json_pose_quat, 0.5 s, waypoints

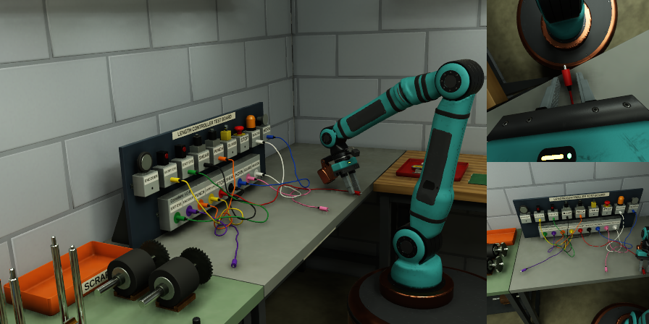R 332 -30 18, -43 2 -90, 5 100 0, 32. Camera -695 1761 668, 64 -72 -25, -75 -65 -5
{"arm": {"position": [0.332, -0.030, 0.018], "rotation": [0.219, -0.025, -0.975, -0.006], "gripper": 0.032}}

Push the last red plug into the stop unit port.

{"arm": {"position": [0.332, -0.030, 0.015], "rotation": [0.216, -0.024, -0.976, -0.008], "gripper": 0.000}}
